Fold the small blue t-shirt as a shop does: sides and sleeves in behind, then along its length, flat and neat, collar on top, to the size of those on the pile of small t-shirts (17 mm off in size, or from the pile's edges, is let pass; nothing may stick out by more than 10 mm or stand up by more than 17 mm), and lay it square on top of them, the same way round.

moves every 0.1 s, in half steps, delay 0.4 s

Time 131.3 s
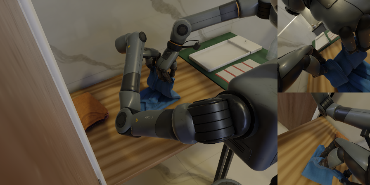C542 R518656439511599506416513447001t515534624i524550625m506553625r487550622e616591458 L502660466511599507416513448000t516464624i524448625m506448626r487452621e477645370

hold
hold
hold
hold
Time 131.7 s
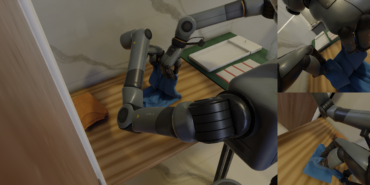C542 R522655441509599505416510447001t515534624i524550625m506553625r487550622e621591459 L505659469508599505416510447000t516464624i524448625m506448626r487452621e478644373

hold
hold
hold
R483506487502500498500 L483506489502500498500
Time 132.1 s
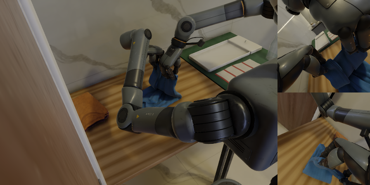C542 R521655441509599505416511447001t515534624i524550625m506553625r487550622e621591459 L505659469509599506416510447000t516464624i524448625m506448626r487452621e478644373

R467514476502500496500 L465512478502500496500
R460518472502502494500 L458514471502500494500
R460518472504502494500 L460516474504500494500
R463518476504500494500 L463516478504500494500
R469520478504500496500 L467516478502502494500
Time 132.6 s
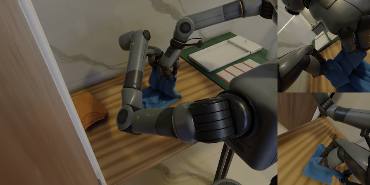C542 R519656440510599506416512447001t515534624i524550625m506553625r487550622e619591459 L503660467509599506416511447000t516464624i524448625m506448626r487452621e477644372

R471522478504500496500 L469518480502502494500
R471522480504500494500 L471518482502500494500
R473522482504500494500 L473518482502500496500
R475522482504500496500 L475520484504500496500
